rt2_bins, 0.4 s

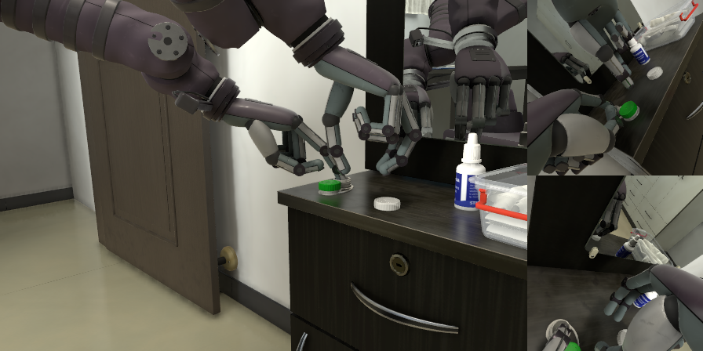R 671 -450 667, 3 0 -100, 53 -85 1, 34, tips 15 17 139, 24 67 141, 6 67 141, -9 32 70, -23 32 62. L 675 -339 618, 15 -23 -96, -54 80 -27, 0, tips 35 -88 105, 29 -114 141, 5 -31 67, -9 -29 61, -21 -31 56. Camera 92 -680 789, 81 54 -21, 55 -84 -4

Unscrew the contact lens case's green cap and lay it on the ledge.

0 128 128 128 128 128 128 178 128 128 128 128 128 128 128 128 128 128 128 128 128 128 128 129 137 129 128 129 102 255 128 128 128 128 126 127 128 128 128 128 128 128 128 128 128
